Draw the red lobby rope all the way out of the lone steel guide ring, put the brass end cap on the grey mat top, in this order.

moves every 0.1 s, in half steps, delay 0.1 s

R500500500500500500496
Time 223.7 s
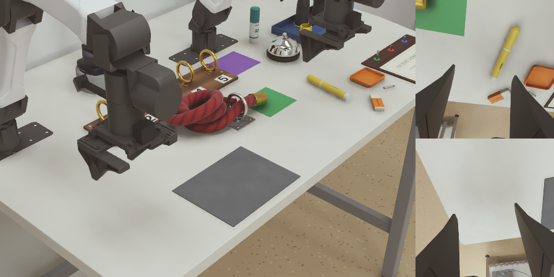C534 R459672486498600503567499574075 L558673595498600501567501574075

R508500516501490496500
R519498542501476491500
R536498576501458485500
R551494605500442477500
R560494625501430472500
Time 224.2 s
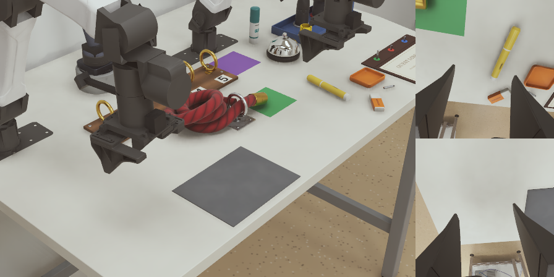C534 R463673495502600504553495585071 L558673595498600501567501574075

R562494631500424470500
R565498632502420470500
R569502632502420470500
R571504632502420470500
R570508630502420470500
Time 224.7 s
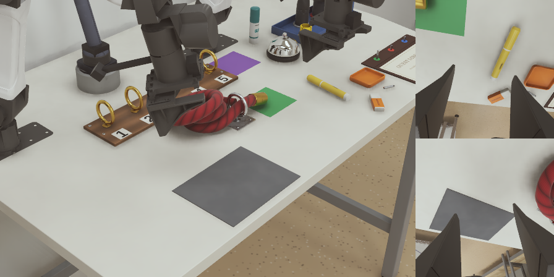C534 R479673525521597513491488599071 L558673595498600501567501574075

R565512621502426471500
R560520606502434476500
R553528587502446482500
R544532563500458487500
R531524540501472491500
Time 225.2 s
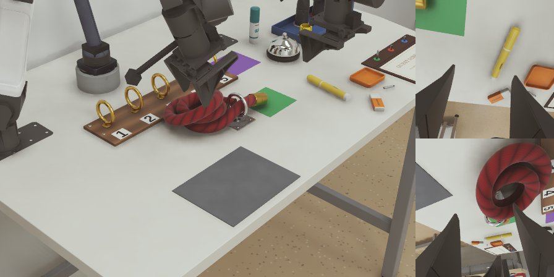C534 R493676549529591528441494581071 L558673595498600501567501574075

R521512522
hold
R510502505
hold
R512514509
R516532514
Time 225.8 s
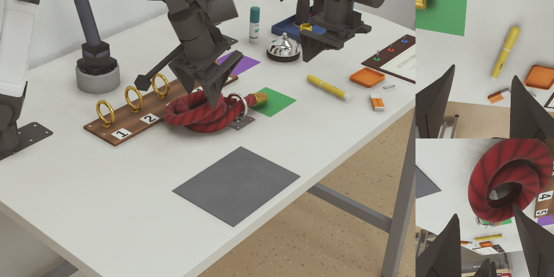C534 R495678553529591530435496576071 L558673595498600501567501574075

R517556517500498500500
R511576519
R508584516500502506500
R505580513
R503568509
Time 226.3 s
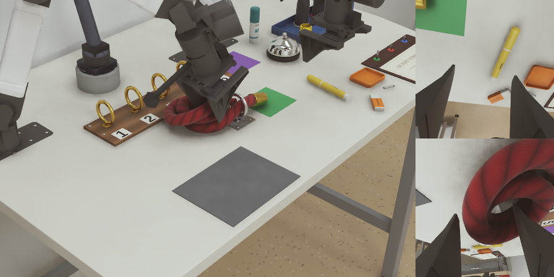C534 R499689556530590531434496575071 L558673595498600501567501574075

R500554506
R499540504
hold
hold
R494516502499502504460
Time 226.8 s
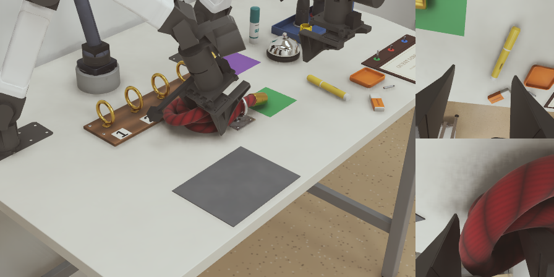C534 R500697557530590531434496575071 L558673595498600501567501574075

R494516502499502504460
R496518499498502505460
hold
hold
hold
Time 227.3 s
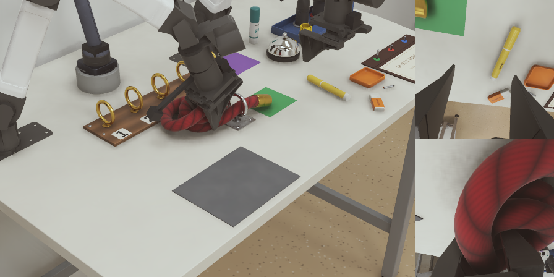C534 R500697557529590531434495575027 L558673595498600501567501574075

hold
R490510489498500505500
R482504474498498505500
R469498460498496505500
R455492440497496503500
R443488425496496506500
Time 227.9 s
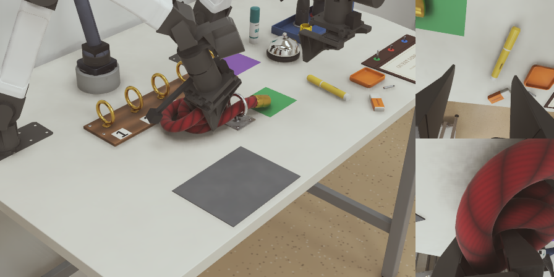C534 R499697554529590533432495573027 L558673595498600501567501574075

R439488420
R438488422495498504500
R435488426
R436488429
R442490434
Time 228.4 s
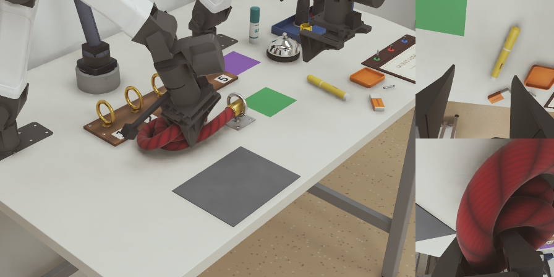C534 R487696538527591533431494572026 L558673595498600501567501574075

R449494442
R456496450
R466496459
R474498469
hold
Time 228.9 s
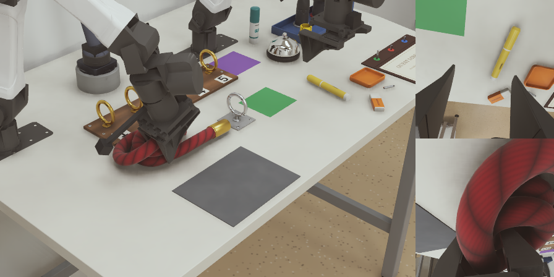C534 R478697527526591533432494573026 L558673595498600501567501574075

R490494489
hold
hold
hold
R494494494497498499528
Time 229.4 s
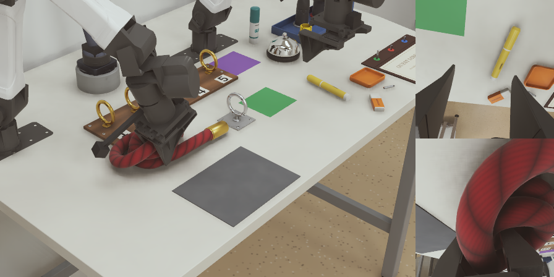C534 R477697526526591533432494573026 L558673595498600501567501574075

hold
hold
hold
R494490496
R494474494496498501500
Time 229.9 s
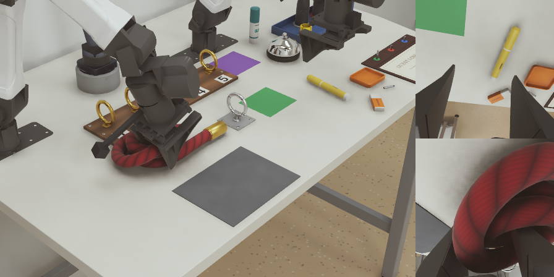C534 R477697525526591533431494572054 L558673595498600501567501574075

R493452492494498502500
R499420492491498503500
R508398497491498503500
R525396516489498504500
R542414540489496506500
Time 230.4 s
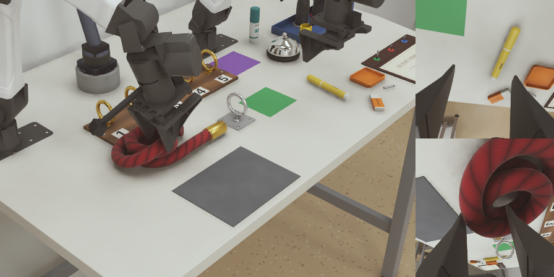C534 R476684525522593529431494572054 L558673595498600501567501574075

R559452564491496510500
R568494577491498512500
R570530581492500513500
R565542579491500512500
R559546568491498510500
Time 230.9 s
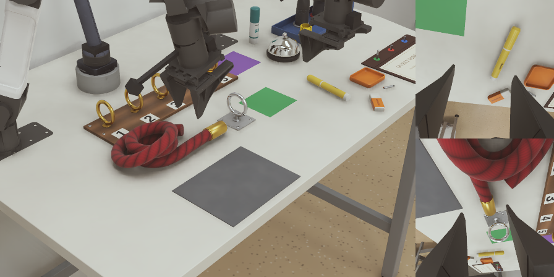C534 R489677538517596523429495571054 L558673595498600501567501574075

R550544556492498507500
R541540543494500506500
R530534530
R519524517497500503500
hold
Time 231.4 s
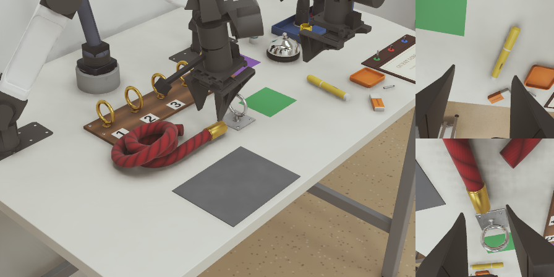C534 R499686551511598518429495570054 L558673595498600501567501574075

hold
hold
R512534509493504505500
R518564515488506509500
R518580515486506509500
R512570509488504509500
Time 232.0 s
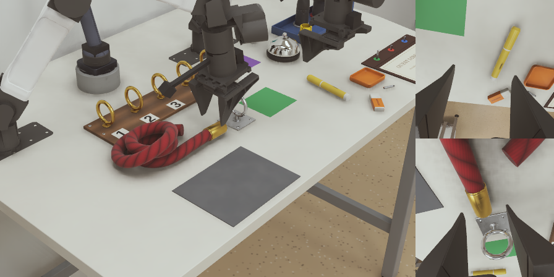C534 R501691552509599515430496571054 L558673595498600501567501574075

R508542504
hold
R510518503497502499461
hold
R511518500
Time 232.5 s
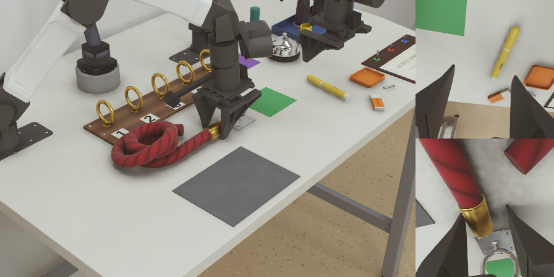C534 R502698553505599510431496572045 L558673595498600501567501574075

hold
hold
hold
R517494488497516497500
R523468470494534496500
R531450440494552496500
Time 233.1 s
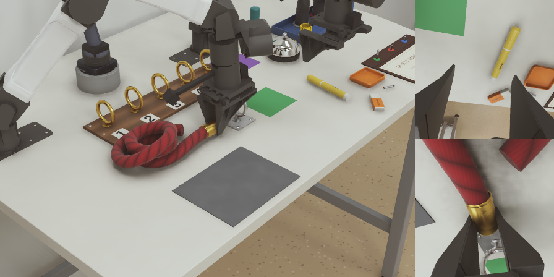C534 R502696552506599509435497576027 L558673595498600501567501574075

R537448408492566496500
R539458379492576496500
R537474366490580497500
R529500368491576499500
R520522380491570499500
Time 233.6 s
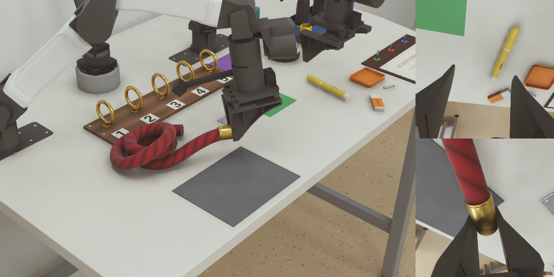C534 R511688529511599499485503599027 L558673595498600501567501574075

R514542410492560496500
R511552436492552495500
R505560462492542496500
R495564481496532501500
R490550491498520505500
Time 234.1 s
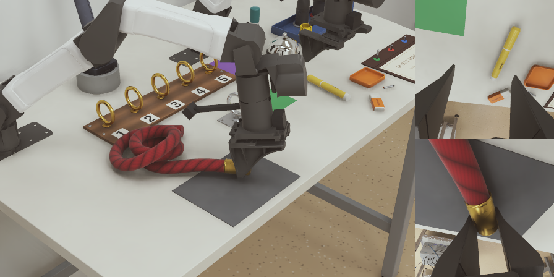C534 R514697514512599489527507596027 L558673595498600501567501574075

hold
hold
R494528496499506504527
hold
hold
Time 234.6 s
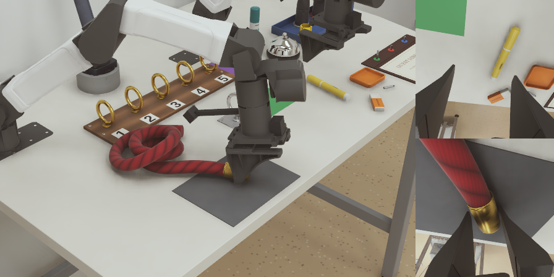C534 R513697512511598486532509594048 L558673595498600501567501574075

hold
R500528513503502503521
R500502511
R501474521
R490434508
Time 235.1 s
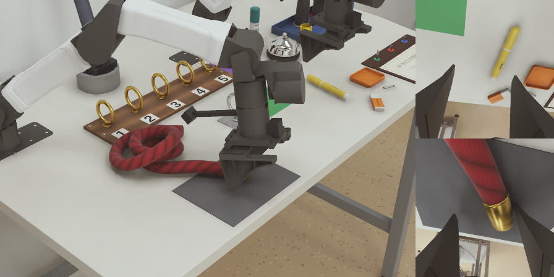C534 R512696510509598485533511594075 L558673595498600501567501574075

R475410490
R454402472
R438400457
R434416454
R444438463
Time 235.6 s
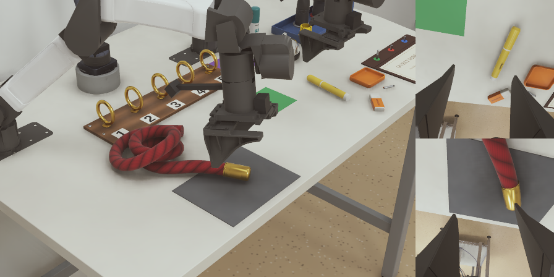C534 R503679505509599488534509594075 L558673595498600501567501574075

R461466480
R478482493
hold
hold
hold
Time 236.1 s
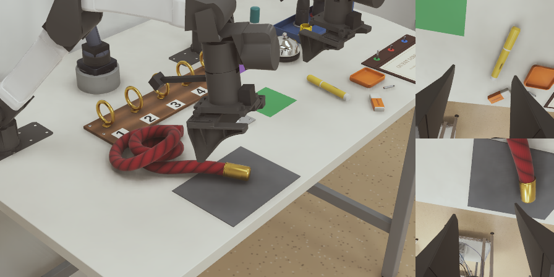C534 R498674501509599487534509594075 L558673595498600501567501574075

hold
hold
hold
hold
hold
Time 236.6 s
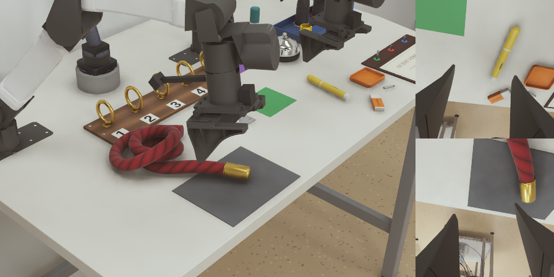C534 R498674501509599487534509593075 L558673595498600501567501574075

done
